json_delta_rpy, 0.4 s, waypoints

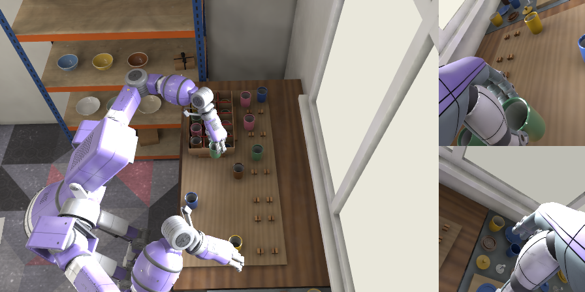R 555 -174 357, 0 0 -100, 100 0 0, 96, tips 15 -12 123, 21 106 124, 4 106 125, -13 107 122. L 452 350 165, 0 0 -100, -68 74 0, 44, tips 15 -17 124, 24 -76 125, 6 -75 125, -10 -43 56. Base. Camera 632 -547 1506, -10 55 -83, 99 15 -2

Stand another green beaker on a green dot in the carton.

{"right": {"position": {"x": 0.0, "y": -0.2, "z": -0.1}}, "left": {"position": {"x": -34.5, "y": 86.7, "z": -5.2}, "rotation": {"roll": -0.1, "pitch": 0.1, "yaw": 9.8}, "grip": 0.30, "thumb": {"thumb_x": 1.9, "thumb_y": -21.0, "thumb_z": -4.1}, "index": {"index_x": -1.4, "index_y": 10.9, "index_z": -2.0}, "middle": {"middle_x": 0.0, "middle_y": 9.9, "middle_z": -2.9}, "ring": {"ring_x": 0.0, "ring_y": 0.8, "ring_z": 0.4}}, "base": {"forward": 0.0, "left": -0.1, "turn_left": 0.0}}
